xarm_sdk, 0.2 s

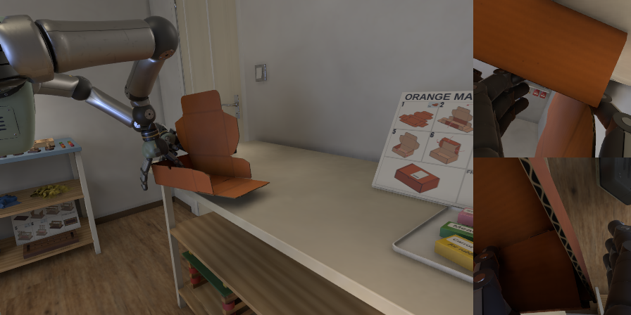R 468 93 20, 16 0 -99, -97 17 -16, 126, tips 0 -77 144, 23 74 147, 0 74 146, -23 74 146. L 555 104 87, 3 -96 -28, 94 12 -31, 71, tips 0 53 147, 23 -34 143, 0 -36 146, -23 -38 146. Base. Camera 127 -892 326, 54 81 -24, 82 -57 -7
right.set_servo_cartesian([467.7, 92.7, 20.3, -170.8, 1.8, -99.4])
right.set_gripper_position(850)
right.move_thumb(0.0, -77.1, 144.4)
right.move_index(23.0, 73.9, 146.6)
right.move_middle(0.0, 74.3, 146.5)
right.move_ring(-23.0, 74.4, 146.3)
left.set_servo_cartesian([555.1, 103.9, 86.8, -132.5, 65.2, 142.0])
left.set_gripper_position(481)
left.move_thumb(0.0, 52.7, 147.0)
left.move_index(23.0, -34.0, 142.9)
left.move_middle(0.0, -36.3, 146.4)
left.move_ring(-23.0, -37.6, 146.2)
base.move(0.0, 0.0, 0.0)

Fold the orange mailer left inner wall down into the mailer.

right.set_servo_cartesian([466.7, 95.0, 21.1, -172.8, 5.4, -96.2])
right.set_gripper_position(790)
right.move_thumb(0.0, -71.1, 146.9)
right.move_index(23.0, 73.6, 146.4)
right.move_middle(0.0, 74.2, 146.6)
right.move_ring(-23.0, 74.5, 146.1)
left.set_servo_cartesian([553.9, 98.5, 81.6, -132.5, 66.0, 142.4])
left.set_gripper_position(458)
left.move_thumb(0.0, 47.7, 142.4)
left.move_index(23.0, -30.7, 145.2)
left.move_middle(0.0, -37.3, 146.1)
left.move_ring(-23.0, -37.3, 146.1)
base.move(0.0, 0.1, 0.0)
